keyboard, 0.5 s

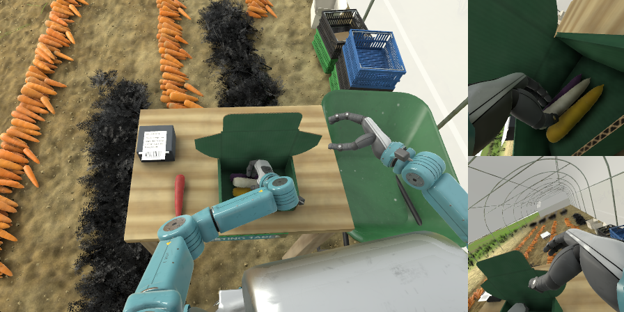R 288 632 445, -91 37 17, 15 -9 98, 66, tips 15 6 124, 21 86 126, 4 88 125. L 93 873 417, -34 94 7, 6 10 -99, 29, tips 15 -24 125, 21 -67 126, 4 -68 125. Base. Camera 929, 3 86 50, 100 -4 0

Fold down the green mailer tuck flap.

R> a36 r8 w44 x23 thumb 0 5 0 index 0 -7 0 middle 0 -8 0 L> d9 r86 s6 i1 l7 z8 thumb 0 2 0 index 0 -5 0 middle 0 -4 0
